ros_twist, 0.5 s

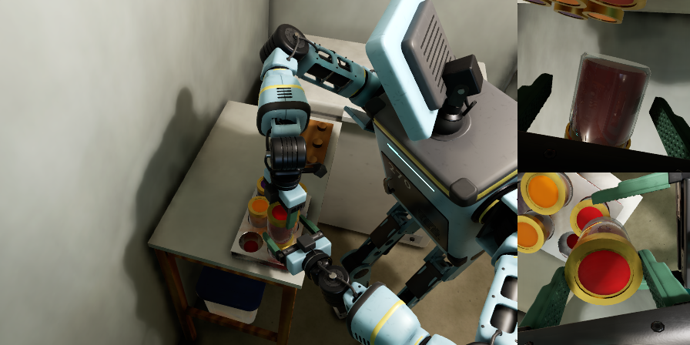R 466 -69 248, 1 0 -100, -7 100 0, 69. L 460 -55 193, 7 -98 -20, 100 7 0, 100. Base. Camera 777 439 1054, -29 -60 -74, -90 43 1

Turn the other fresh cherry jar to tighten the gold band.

right_twist: {linear: {x: 0.090, y: -0.144, z: -0.127}, angular: {x: 0.00, y: 0.00, z: -0.05}}
right_gripper: {position: 0.058}
left_twist: {linear: {x: -0.020, y: 0.233, z: 0.000}, angular: {x: 0.00, y: 0.00, z: -0.04}}
left_gripper: {position: 0.100}
cmd_vel: {linear: {x: 0.000, y: 0.000}, angular: {z: 0.000}}
